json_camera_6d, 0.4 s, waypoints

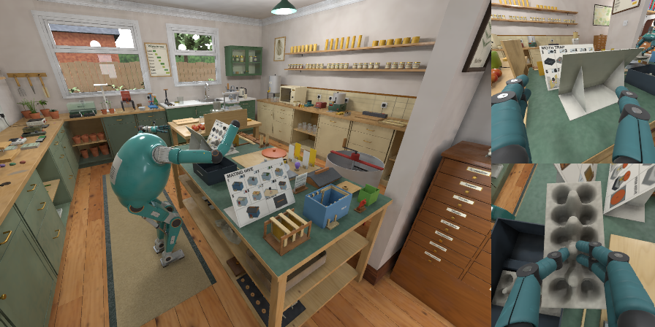R -175 -160 1679, -42 53 74, 68 -35 64, 8, tips 0 -14 146, 12 12 146, -12 12 146. L -768 -335 2013, 98 -2 20, 18 47 -86, 126, tips 0 75 145, 12 -74 147, -12 -74 147. Base. Camera 792, -1 -90 -43
{"right": {"position": [-0.175, -0.160, 1.679], "rotation": [-0.603, -0.770, 0.210, 0.678, -0.355, 0.644], "gripper": 0.008, "thumb": [0.000, -0.014, 0.146], "index": [0.012, 0.012, 0.146], "middle": [-0.012, 0.012, 0.146]}, "left": {"position": [-0.768, -0.335, 2.013], "rotation": [0.073, -0.881, -0.467, 0.183, 0.472, -0.862], "gripper": 0.126, "thumb": [0.000, 0.075, 0.145], "index": [0.012, -0.074, 0.147], "middle": [-0.012, -0.074, 0.147]}, "base": [0.000, 0.000, 0.000]}

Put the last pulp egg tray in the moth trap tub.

{"right": {"position": [-0.203, -0.144, 1.665], "rotation": [-0.783, -0.617, -0.076, 0.276, -0.455, 0.847], "gripper": 0.000, "thumb": [0.000, -0.005, 0.142], "index": [0.012, 0.003, 0.142], "middle": [-0.012, 0.009, 0.145]}, "left": {"position": [-0.768, -0.335, 2.013], "rotation": [0.073, -0.881, -0.467, 0.183, 0.472, -0.863], "gripper": 0.126, "thumb": [0.000, 0.075, 0.145], "index": [0.012, -0.074, 0.147], "middle": [-0.012, -0.074, 0.147]}, "base": [0.000, 0.000, 0.000]}
